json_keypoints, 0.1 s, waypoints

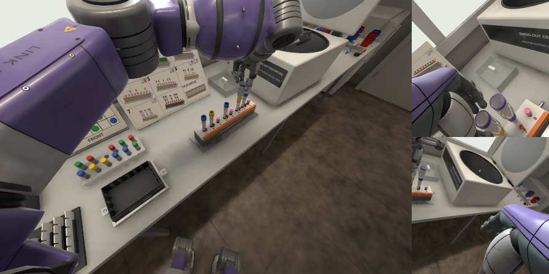R 358 -352 1114, 0 0 -100, 100 0 0, 96, tips 15 -12 123, 21 106 124, 4 106 125, -13 107 122. L 635 -24 959, 0 -2 -100, -86 -51 1, 36, tips 15 -21 124, 24 -72 125, 6 -72 125, -10 -40 63. Base. Head 12 54. Camera 174 15 1244, 57 12 -81, 21 -98 0
{"right": {"points": [358.0, -351.8, 1234.1, 300.0, -351.8, 1114.1, 416.0, -351.9, 1114.1], "thumb": [14.9, -12.1, 123.1], "index": [21.1, 105.7, 124.2], "middle": [4.0, 106.3, 125.3], "ring": [-12.5, 106.7, 121.6]}, "left": {"points": [634.8, -21.4, 1078.9, 611.3, -38.1, 959.1, 659.2, -10.0, 958.7], "thumb": [14.6, -21.2, 124.0], "index": [23.7, -71.6, 125.1], "middle": [6.1, -71.8, 125.1], "ring": [-9.8, -40.3, 62.9]}, "base": [0.0, 0.0, 0.000], "head": [0.208, 0.948]}

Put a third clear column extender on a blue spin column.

{"right": {"points": [358.8, -351.9, 1234.0, 300.8, -351.9, 1114.0, 416.8, -352.0, 1114.0], "thumb": [14.9, -12.0, 123.1], "index": [21.1, 105.6, 124.3], "ring": [-12.6, 106.7, 121.6]}, "left": {"points": [628.2, -9.5, 1090.9, 604.9, -26.1, 971.1, 652.4, 1.8, 970.7], "thumb": [14.8, -20.0, 123.9], "index": [23.7, -71.5, 125.1], "middle": [6.1, -71.9, 125.1], "ring": [-9.8, -40.6, 65.7]}, "base": [-0.3, 0.2, 0.000], "head": [0.211, 0.947]}
